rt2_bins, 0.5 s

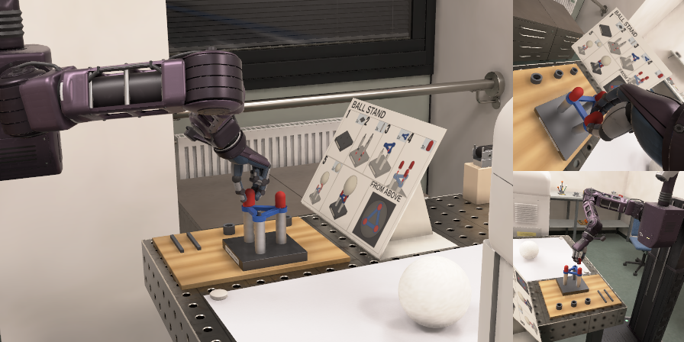R 479 -43 154, 0 0 -100, 94 34 0, 15, tips 13 25 104, 20 54 105, 5 53 106, -8 36 47, -18 35 42. Base. Camera 37 -1380 596, 31 91 -27, 94 -33 -3

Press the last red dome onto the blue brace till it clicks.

0 137 123 123 128 128 128 252 128 128 128 128 128 128 128 128 128 128 128 128 128 128 128 128 128 128
